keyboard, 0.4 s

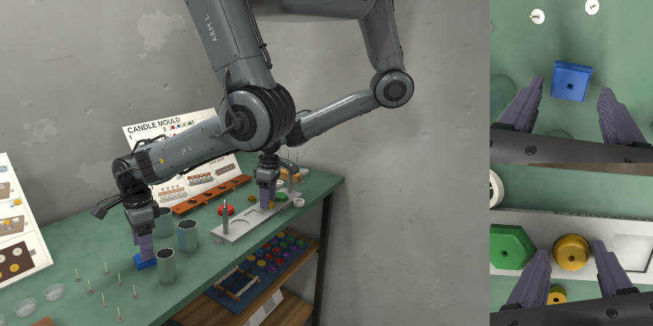R 75 488 942, 0 100 1, -41 1 -91, 50. L -253 475 671, 0 100 0, -52 0 86, 64. Base. Camera 521, 0 35 94, 100 0 0

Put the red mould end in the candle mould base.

R> a47 r14 s6 q5 z23
